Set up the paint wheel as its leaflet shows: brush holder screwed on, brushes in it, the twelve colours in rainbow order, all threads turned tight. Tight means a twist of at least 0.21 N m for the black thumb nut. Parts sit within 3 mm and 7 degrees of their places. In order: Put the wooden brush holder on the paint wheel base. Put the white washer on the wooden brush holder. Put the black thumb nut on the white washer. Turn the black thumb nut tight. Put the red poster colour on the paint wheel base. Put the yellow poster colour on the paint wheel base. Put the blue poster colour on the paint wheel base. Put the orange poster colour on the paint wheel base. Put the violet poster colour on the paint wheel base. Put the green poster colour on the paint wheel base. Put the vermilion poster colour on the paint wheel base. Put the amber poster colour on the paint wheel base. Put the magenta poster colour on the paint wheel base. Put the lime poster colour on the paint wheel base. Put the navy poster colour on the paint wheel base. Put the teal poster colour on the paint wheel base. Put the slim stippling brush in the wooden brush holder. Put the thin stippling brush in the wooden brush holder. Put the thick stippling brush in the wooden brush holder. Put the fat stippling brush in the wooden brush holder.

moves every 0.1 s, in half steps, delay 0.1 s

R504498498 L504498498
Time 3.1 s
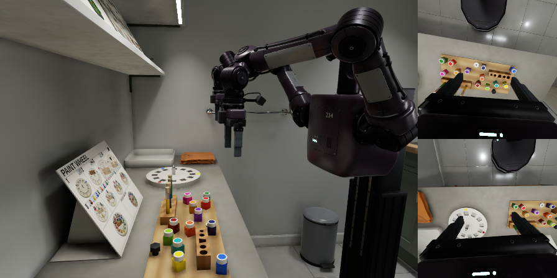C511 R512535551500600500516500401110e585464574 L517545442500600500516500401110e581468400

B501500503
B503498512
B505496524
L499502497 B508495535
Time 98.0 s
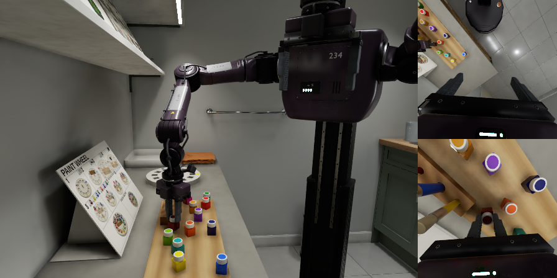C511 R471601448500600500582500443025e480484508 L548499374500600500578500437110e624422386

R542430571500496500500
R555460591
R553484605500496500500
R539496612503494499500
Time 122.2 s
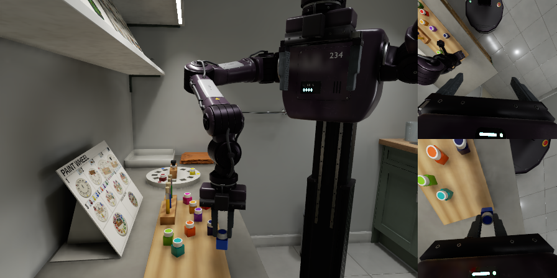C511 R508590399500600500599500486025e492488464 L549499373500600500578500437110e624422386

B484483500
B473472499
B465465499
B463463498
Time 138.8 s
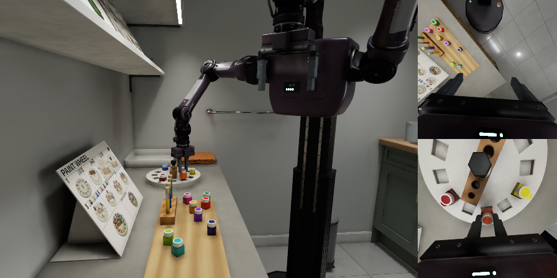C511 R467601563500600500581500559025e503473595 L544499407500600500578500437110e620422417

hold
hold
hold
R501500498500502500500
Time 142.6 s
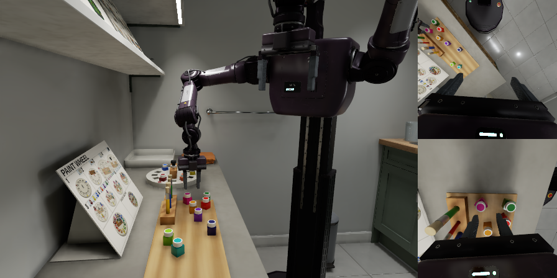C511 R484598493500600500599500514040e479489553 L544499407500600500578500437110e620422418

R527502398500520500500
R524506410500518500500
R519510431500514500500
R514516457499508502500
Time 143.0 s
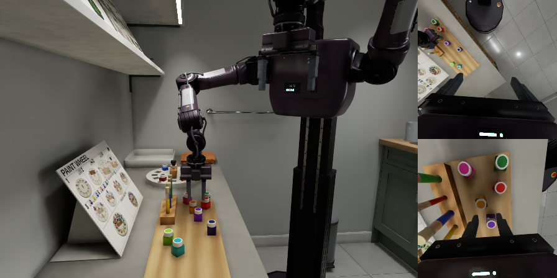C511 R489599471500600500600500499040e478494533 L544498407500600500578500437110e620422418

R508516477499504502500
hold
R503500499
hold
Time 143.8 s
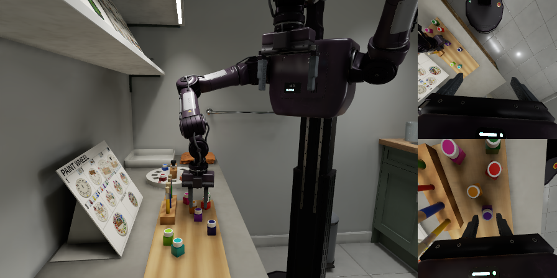C511 R490604467500600500600500496040e479497530 L544498407500600500578500437110e620422418

R503516502
R502508501
hold
hold
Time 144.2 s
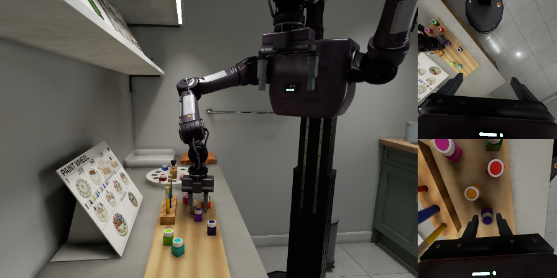C511 R490607467500600499600500496040e479498530 L544498407500600500578500437110e620422418

hold
hold
R503498499500500500460
hold
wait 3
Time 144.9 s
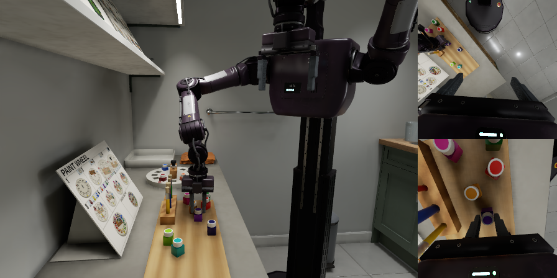C511 R490607467501600499600499496026e479498530 L544498407500600500578500437110e620422418

hold
R503484502
R503460502
R498434513
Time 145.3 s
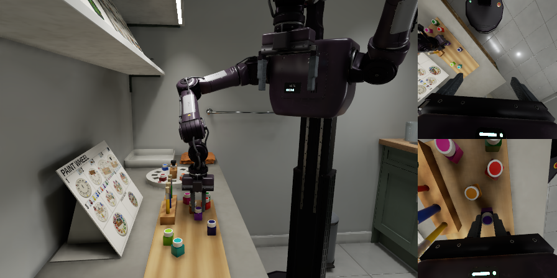C511 R490603467500600499600499496025e479497531 L544498407500600500578500437110e620422418

R491416532502500501500e488456540
R482424560502498501500
R474450590
R467476608500496500500
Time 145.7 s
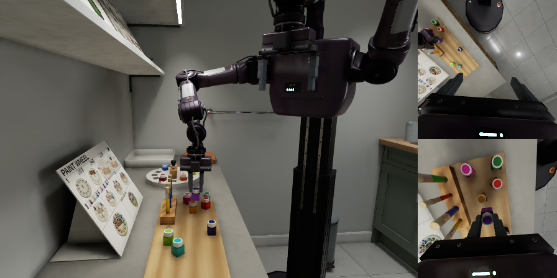C511 R486588480500600500600500497025e477488546 L545499407500600500578500437110e620422418

R464490613
R464494613500496500500
R461496609500496500500
R458496607502496501500
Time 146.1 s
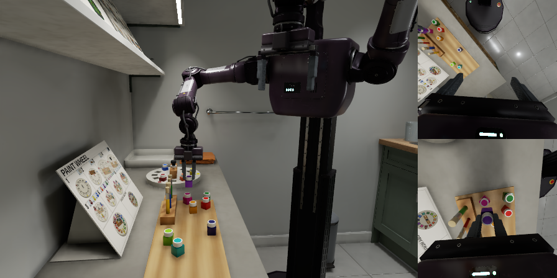C511 R477587504500600499600500500025e484483570 L544498407500600500578500437110e620422418

R454496606
R449496606500496500500
R446496603500496500500
R443496601
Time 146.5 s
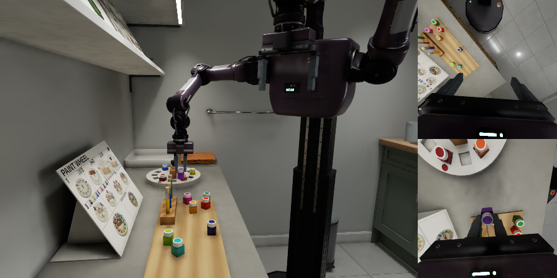C511 R466586528500600500600500503025e493477585 L544498407500600500578500437110e620422418

R438496598502496501500e526492529
R436496597e519498522
R435496594500496500500e510500514
R435498594500496500500e502498501
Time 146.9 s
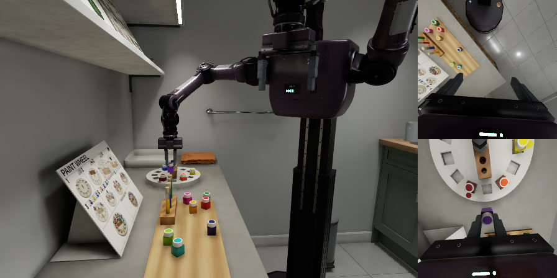C511 R451586549500600500600500506025e498476591 L544498407500600500578500437110e620422418

R434504596e492502494
R434512593501496503500
R434522588
R442534579502496501500
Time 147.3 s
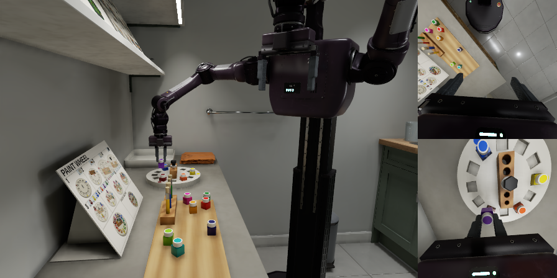C511 R436589570500600500600500509025e495477588 L544498407500600500578500437110e620422418

R454544563
R467544543
R482538527
R494524513
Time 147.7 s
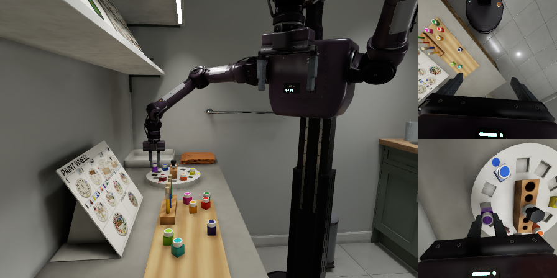C511 R427599581500600500599500510025e489483579 L544499407500600500578500437110e620422418

R502508504499500502500
R504500501
hold
hold
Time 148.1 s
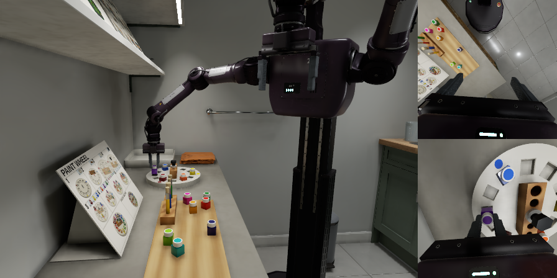C511 R427601581500600500599500510025e488483578 L545498407500600500578500437110e620422418

hold
hold
R504496498
R504496498
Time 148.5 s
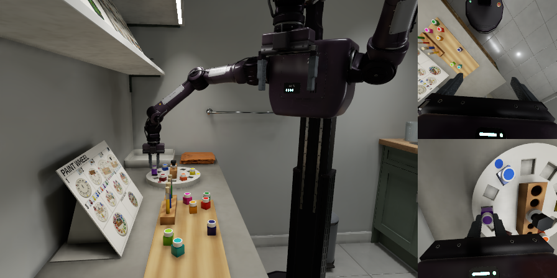C511 R427601581500600500599500510025e488483578 L544498407500600500578500437110e620422418

hold
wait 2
R503500499
R502502501
R503502502500498500500
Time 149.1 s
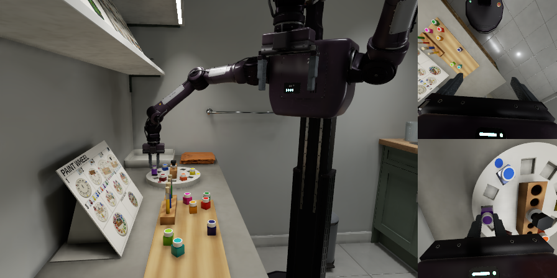C511 R427601581500600500599500510025e488484577 L544498407500600500578500437110e620422418

R504506501
R504508501
R504508501
R503508499
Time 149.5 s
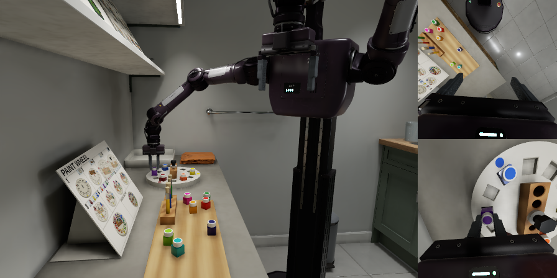C511 R427603581500600500599500511025e487485576 L544498407500600500578500437110e620422418

R503508499
R504508501
R504508501
hold
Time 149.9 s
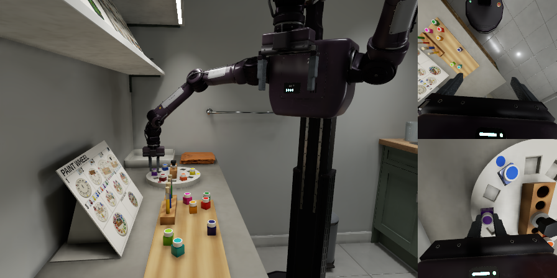C511 R427606581500600500599500511025e487486575 L544498407500600500578500437110e620422418

hold
hold
R503500499501500498515
hold
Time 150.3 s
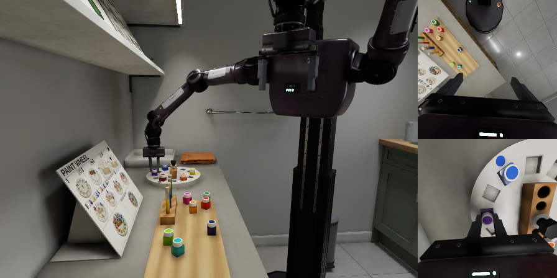C511 R427606581500600500599500511025e487487575 L544498407500600500578500437110e620422418

hold
hold
hold
hold
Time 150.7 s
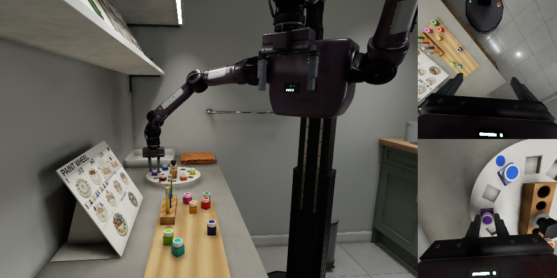C511 R427606581501600500599499511040e486487574 L544498407500600500578500437110e620422418

R503494502
R504472501
R508446496499500502500
R529438471499502502500
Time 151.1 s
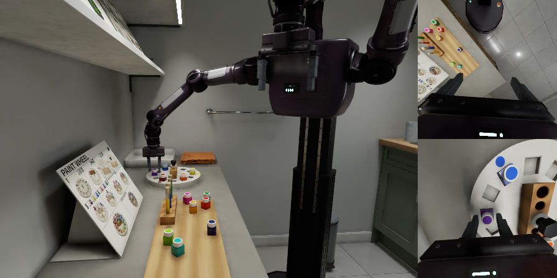C511 R427602581501600500599499511040e488483578 L544498407500600500578500437110e620422418

R555444443500504500500
R574464422500506500500
R582488415500508500500
R586502411500508500500e513498516
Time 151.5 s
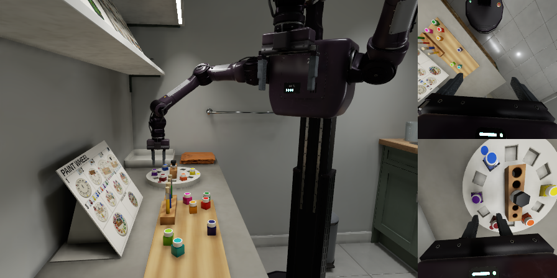C511 R440593568499600500600501507040e496476589 L545498407500600500578500437110e620422418

R584508409498508499500e506504506
R583508411498508499500e497506498
R585508412501508498500
R586506411500508500500
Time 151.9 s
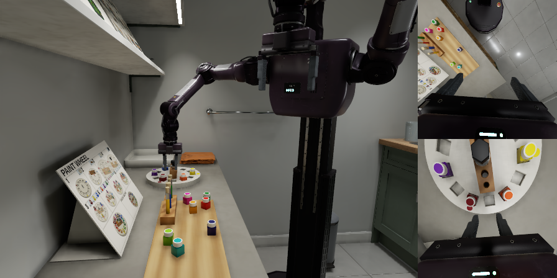C511 R458595548500600500600500501040e497477589 L544498407500600500578500437110e620422418

R586508411498508499500
R585508412498508499500
R585508412500508500500
R582508413500508500500
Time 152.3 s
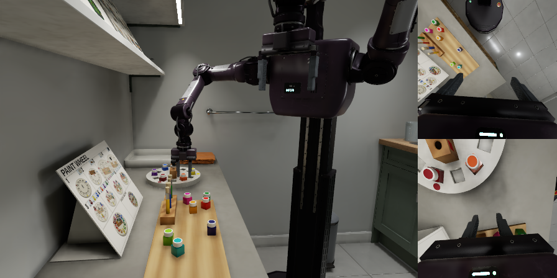C511 R476597528500600500600500495040e491480582 L544498407500600500578500437110e620422418

R582508413498508499500
R576508421498506499500e461524429
R566508433500506500500
R546512452
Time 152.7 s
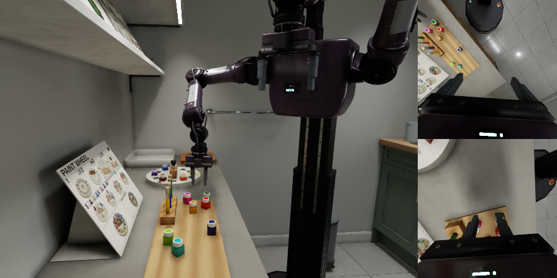C511 R493599509500600500599500489040e483485567 L544498407500600500578500437110e620422418

R532520473501502498500
R513514487
hold
R502498501
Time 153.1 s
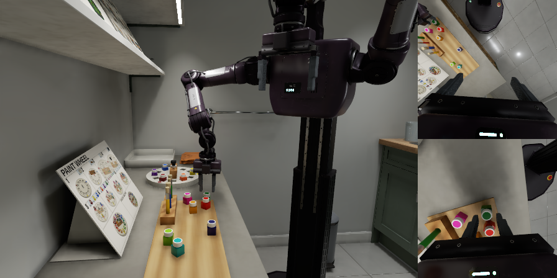C511 R498602504500600500599500487040e481488562 L544498407500600500578500437110e620422418

hold
R503500499
R502508501499500502500
R501518503
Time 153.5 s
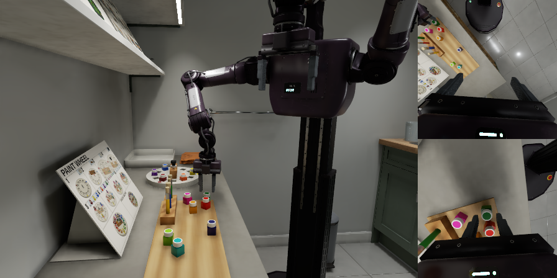C511 R498603504500600500599500487040e481488562 L544498407500600500578500437110e620422418

R502520501
R502518501
R502510501
hold
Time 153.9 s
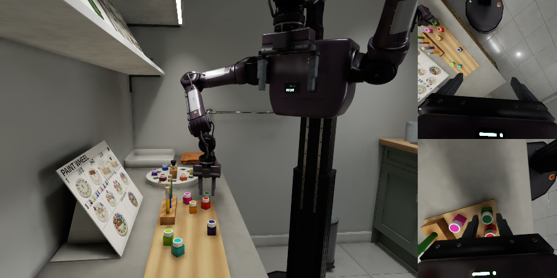C511 R498607504500600500599500487040e481490560 L544498407500600500578500437110e620422418

hold
hold
R503498499
R503498499500500500460
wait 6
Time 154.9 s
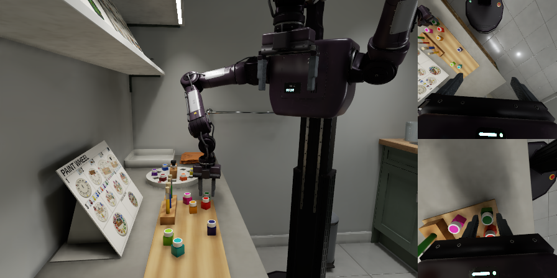C511 R498607504500600500599500487040e481490560 L544498407500600500578500437110e620422418

hold
hold
hold
R502486501
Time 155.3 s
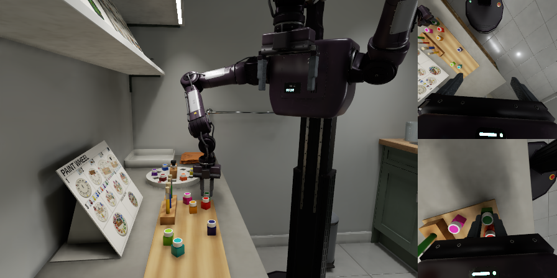C511 R498607504500600500599500487025e481490560 L544498407500600500578500437110e620422418

R501462506
R496436517
R490416537500502500500
R481418564500504500500
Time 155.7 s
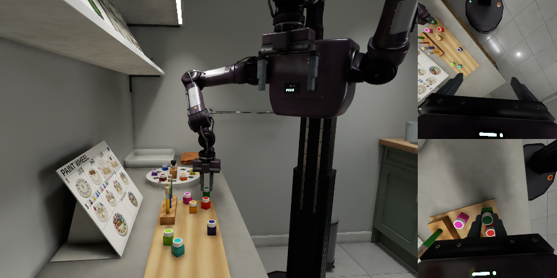C511 R497597507500600499599500487025e484484570 L544499407500600500578500437110e620422418

R474442590500506500500
R468468606500508500500
R465490611500510500500
R462502612502510501500e571474566
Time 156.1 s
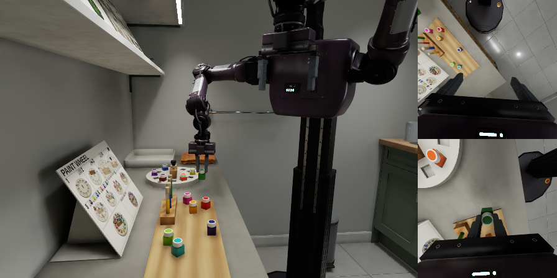C511 R490586527500600499598500482025e500475592 L544498407500600500578500437110e620422418

R464504613502510501500e569482555
R465504611500510500500
R466506612500510500500
R464506613502510501500
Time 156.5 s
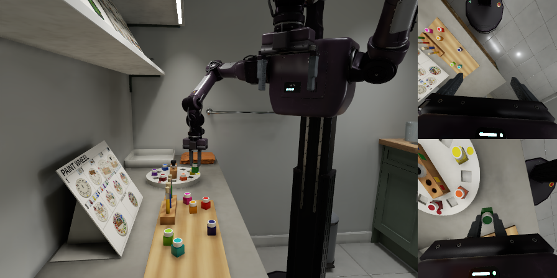C511 R482588552500600499597500475025e514470602 L544498407500600500578500437110e620422418

R464506613502510501500
R464504613500510500500e526492512
R464504613500510500500e521496509
R465506611501510503500e506500502
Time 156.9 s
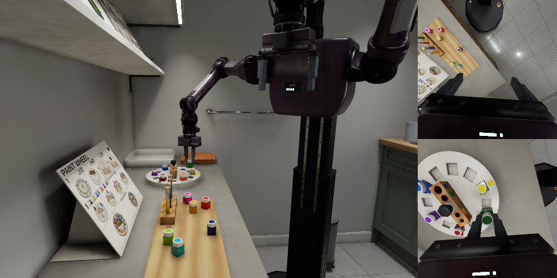C511 R473589577500600499594499467025e520468605 L544498407500600500578500437110e620422418

R465510611502508501500e491506496
R468518603500508500500e481510492
R474532583500508500500
R482538560
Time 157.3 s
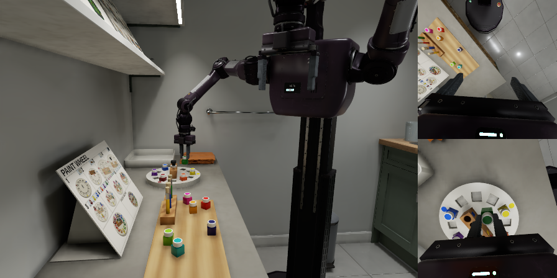C511 R465593601501600499592499461025e517470603 L544499407500600500578500437110e620423418

R491538532
R498530513
R502512504
hold
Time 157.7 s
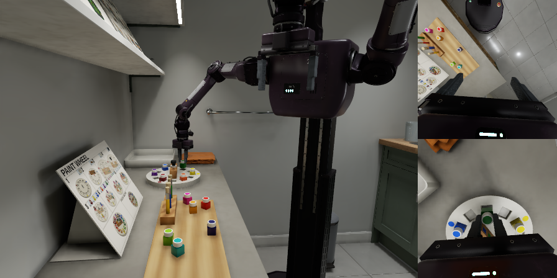C511 R463601607501600500592499460025e512473601 L544498407500600500578500437110e620423418

R503498499
hold
hold
R503500499499502502500
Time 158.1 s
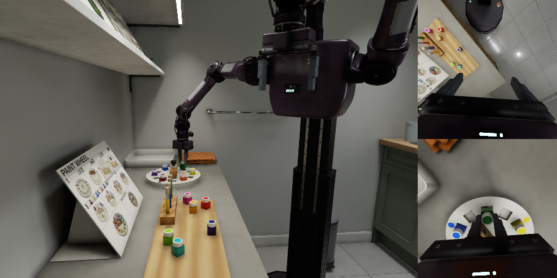C511 R463601607500600500592500460025e512473601 L544498407500600500578500437110e620423418

R503504499
R503506499
R503508499
R503508499
